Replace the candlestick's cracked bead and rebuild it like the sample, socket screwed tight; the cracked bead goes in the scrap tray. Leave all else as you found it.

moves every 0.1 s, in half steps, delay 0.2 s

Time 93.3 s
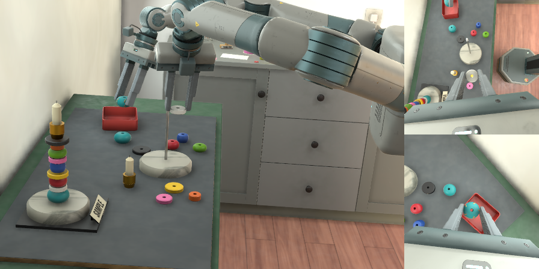C521 R447667737470592476438500579048e548598782 L491631630492592538598501519037e561574548

R495508517
R500502508
hold
hold
hold
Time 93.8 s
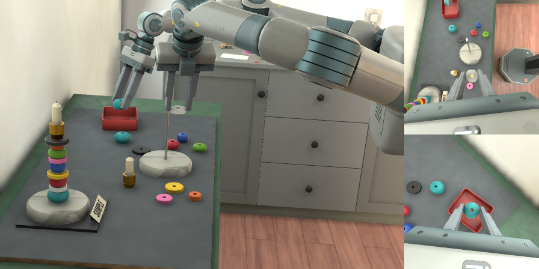C521 R445670742468592478443500582048e548599782 L491631630492592538598500519037e561574548

hold
hold
R503496499
hold
hold
R504498499
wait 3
R500510500
R498526499
R498548499
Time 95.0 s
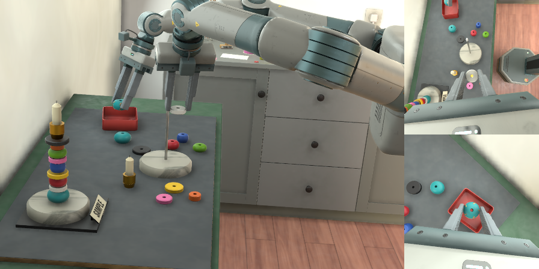C521 R445670742468592478443500582048e548600782 L491631630492592538598500519037e561574548

R500560500
R502554501
R502540501499500502512
R504520501
hold
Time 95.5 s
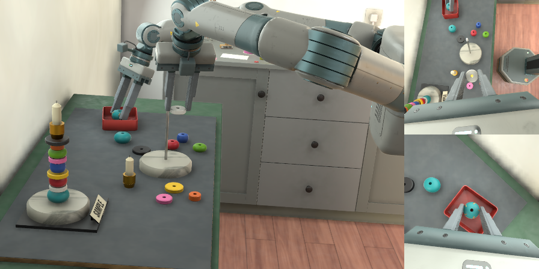C521 R444680741468592478443500582050e547605781 L491631630492592538598500519037e561574548

hold
R502496501
R502482501
R502464501
R503434499
R506414495
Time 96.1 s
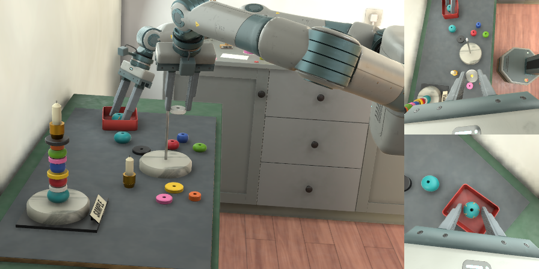C521 R444680741468592478443500582060e547605781 L491631630492592538598500519037e561574548

R510422476500492500500
R513446452500484500504
R518484416500472500500e482496459
R521510387500462500506e476510444
R525526367500456500500
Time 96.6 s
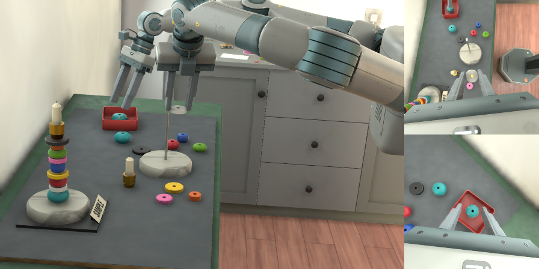C521 R445667737469592476439500579060e547599780 L491631630492592538598501519037e561574548

R529532362500454500507
R527530374498458499500
R523526392498464499500
R518520424500474500500
R513510452500484500500
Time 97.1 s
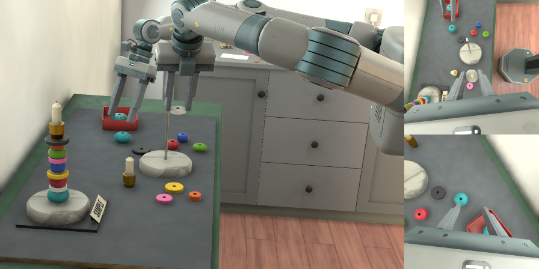C521 R449672712477592468419500559067e542603768 L491631630492592538598500519037e561575548

R508504475
R506502489
hold
hold
hold
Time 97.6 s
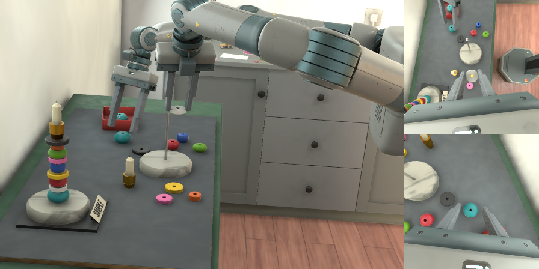C521 R451675704480592466414500551067e541604764 L491631630492592538598500519037e561575548

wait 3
R503496503
hold
hold
R503508503500498500500
R503518503
R503530503
R504534501
R504532501
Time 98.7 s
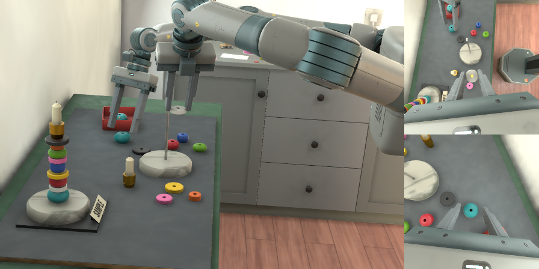C521 R451676704481592466414500550067e541606764 L491631630492592538598500519037e561575548

R504524501
hold
hold
hold
R504498501499500502477
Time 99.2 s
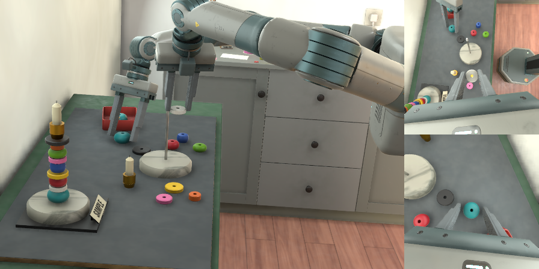C521 R451682704481592466414500550067e541609764 L491631630492592538598500519037e561575548

hold
hold
hold
R504496501
R504482501500500500494
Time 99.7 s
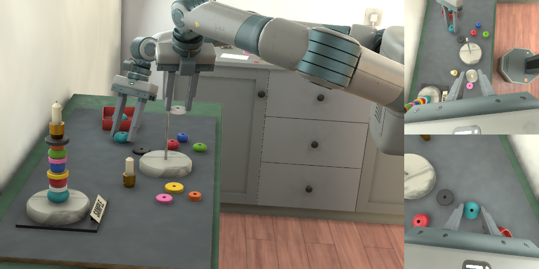C521 R451682704480592466414500550048e541609764 L491631630492592538598500519037e561575548

R504462501
R508428494500498500500
R518400483500494500500
R534386465500488500500
R548380446500482500500
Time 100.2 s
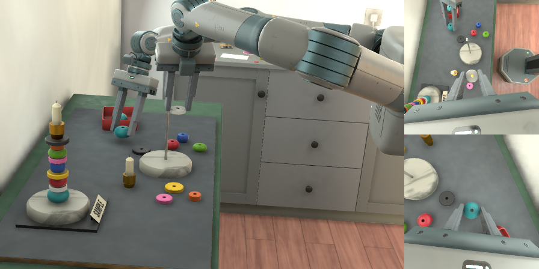C521 R452673703480592466413500549048e541604765 L491631630492592538598500519037e561575548

R559384433500476500500
R565384426501474498500e506436475
R566386422499474497500e506436468
R569386421498474499500
R569390421498474499500
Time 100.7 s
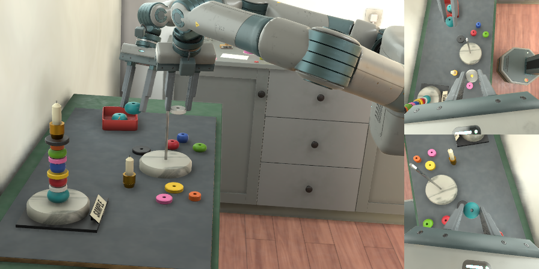C521 R462651690485592464407499536048e543590763 L491631630492592538598500519037e561574548

R571398420500472500500
R575422415500472500500
R579448409500474500500
R576476413500476500500
R566494422500480500500
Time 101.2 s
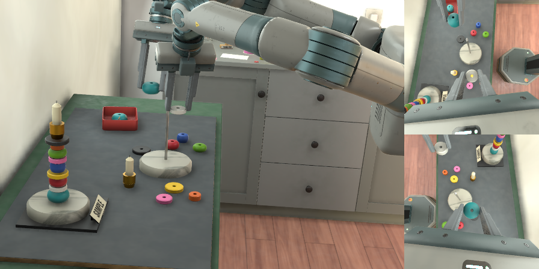C521 R475633674492592462402499519048e544580756 L491631630492592538598500519037e561574548

R549502444498486499500
R535504463
R521502481498496499500
hold
hold
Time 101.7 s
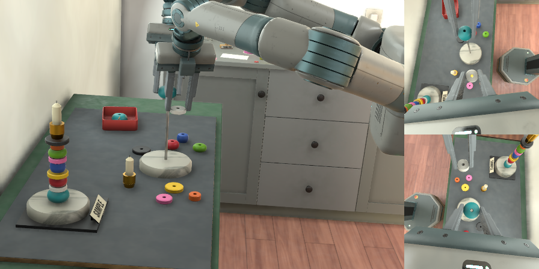C521 R484633662496592461400500510048e544579753 L491631630492592538598500519037e561574548

hold
hold
R503506503
R503516503
R503528503
R501540503
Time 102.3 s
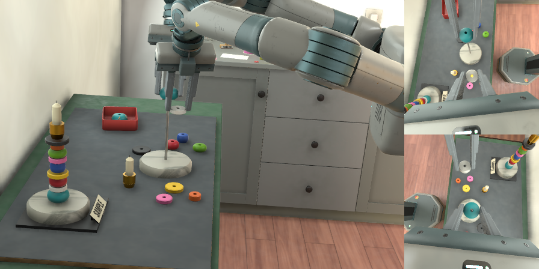C521 R485634662496592461400500509048e544580753 L491631630492592538598500519037e561574548

R502562501
R502586501
R504608501
R504622501e484566503
R503628503e487564502
